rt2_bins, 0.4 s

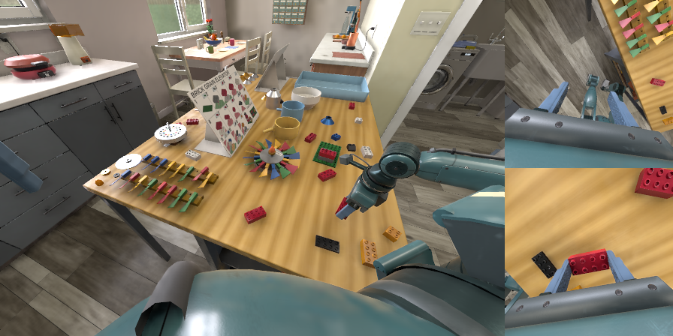R 286 -392 856, 14 9 -99, 51 -86 -1, 63. L 356 248 1121, 1 2 -100, 10 -100 -2, 73. Base. Head -20 44. Camera 106 -28 1298, 68 -25 -69, -34 -94 0

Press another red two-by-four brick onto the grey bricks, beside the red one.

0 170 103 153 129 128 75 133 128 128 128 128 128 128 85 128 128 128 128 128
